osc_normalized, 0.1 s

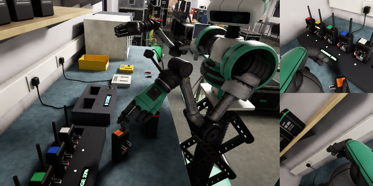R 530 -92 408, 22 96 -14, 97 -23 -3, 96, tips 15 -12 123, 21 106 124, 4 106 125, -13 107 122, -28 104 102. L 481 389 217, 42 -22 -88, -48 -87 -1, 80, tips 15 0 124, 24 -94 125, 6 -95 125, -10 -40 66, -21 -39 60. Camera 472 876 561, -3 -88 -47, -100 0 7

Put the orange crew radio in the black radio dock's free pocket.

[0.000, 0.000, 0.000, 0.000, 0.000, 0.000, -1.00, 0.000, 0.000, 0.000, 0.000, 0.000, 0.000, 0.000, 0.000, 0.000, 0.000, 0.000, 0.000, 0.000, 0.000, 0.000, 0.000, 0.000, 0.000, 0.000, 0.000, 0.000, -0.66, 0.000, 0.000, 0.000, 0.000, 0.000, 0.000, 0.000, 0.000, 0.000, 0.000, 0.000, 0.000, 0.000, 0.000, 0.000]
